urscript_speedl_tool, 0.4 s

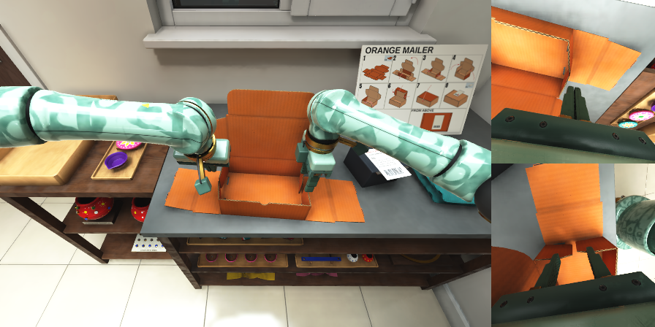R 162 447 350, -1 100 -1, -1 -1 -100, 50. L -87 413 361, 3 92 38, -100 0 8, 1. Base. Head 2 48. Camera 1291, 0 74 67, 100 0 0

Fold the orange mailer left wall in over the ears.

speedl(in_tool([0.000, 0.000, 0.000, 0.00, 0.00, 0.00]), a=5) # right
rq_move(136) # right
speedl(in_tool([-0.005, 0.253, 0.020, 0.14, 0.69, -0.03]), a=5) # left
rq_move(255) # left
set_base([0.000, 0.000, 0.000])
set_head([0.00, 0.00])
